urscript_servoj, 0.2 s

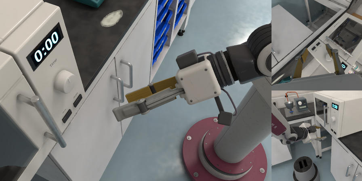R joints -18 15 135 49 -37 17, 580 45 1021, 85 -21 -49, 49 63 59, 75. Camera 659 296 1472, -19 -51 -84, -94 34 1
servoj([-0.3061, 0.2595, 2.3541, 0.8470, -0.6492, 0.3008])
rq_move(122)

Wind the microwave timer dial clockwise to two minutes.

servoj([-0.3892, 0.3396, 2.3023, 0.9979, -0.8680, 0.3557])
